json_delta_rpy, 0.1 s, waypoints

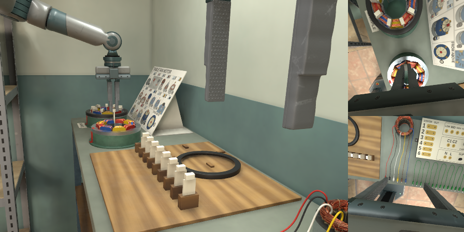R 467 -233 286, 0 0 -100, 0 -100 0, 128. L 477 644 114, 1 -1 -100, 100 -6 1, 11. Base. Camera 286 -477 331, 36 91 -21, 93 -37 3

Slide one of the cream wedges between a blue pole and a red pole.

{"right": {"position": {"x": -0.2, "y": -0.2, "z": 0.0}, "rotation": {"roll": 0.0, "pitch": -0.1, "yaw": 0.0}}, "left": {"position": {"x": 0.0, "y": 0.0, "z": -26.0}, "rotation": {"roll": 0.5, "pitch": 0.3, "yaw": 0.4}, "grip": 0.00}, "base": {"forward": -0.2, "left": -0.2, "turn_left": 0.0}}
